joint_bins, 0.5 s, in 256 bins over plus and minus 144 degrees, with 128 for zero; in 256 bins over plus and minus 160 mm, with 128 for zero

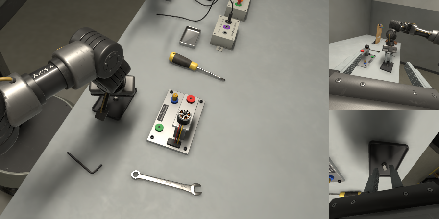R joints 93 36 -91 102 -70 17 57, 511 -150 884, -10 41 -91, -97 -23 0, 27. L joints 47 39 -15 107 -64 25 -116, 533 153 1069, 13 -99 -7, -99 -13 -4, 110. Torso joints 638. Camera 699 -660 1554, -5 60 -80, 97 21 10

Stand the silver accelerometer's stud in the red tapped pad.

126 127 128 128 129 126 128 62 128 128 128 128 128 128 128 255 128
